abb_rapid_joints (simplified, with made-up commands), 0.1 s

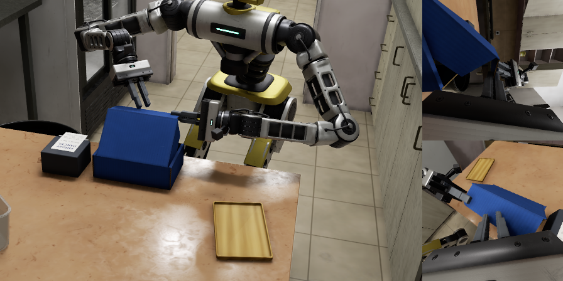R joints 50 58 -47 127 -101 58 -1, 426 -104 829, 38 66 -64, 86 -50 0, 16. L joints 24 41 -45 116 -66 24 8, 411 -6 811, 30 -96 1, -27 -7 96, 2. Torso joints 226. Base. Camera 1663 689 1518, -80 -37 -48, -45 89 6
T_ROB_R: MoveAbsJ [49.6,58.4,-46.7,127.0,-101.2,57.6,-0.9], v10, fine, tool0;
T_ROB_R: g_MoveTo 15.6;
T_ROB_L: MoveAbsJ [24.2,40.8,-45.1,115.5,-66.4,23.7,8.3], v10, fine, tool0;
T_ROB_L: g_MoveTo 1.7;
Set_torso [226.0];
Set_base [0.0,0.0,0.0];

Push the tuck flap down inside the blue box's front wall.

T_ROB_R: MoveAbsJ [49.3,58.4,-46.8,127.0,-101.4,57.4,-1.0], v20, fine, tool0;
T_ROB_L: MoveAbsJ [24.4,40.6,-44.9,115.1,-65.8,24.5,8.2], v20, fine, tool0;
T_ROB_L: g_MoveTo 0.0;
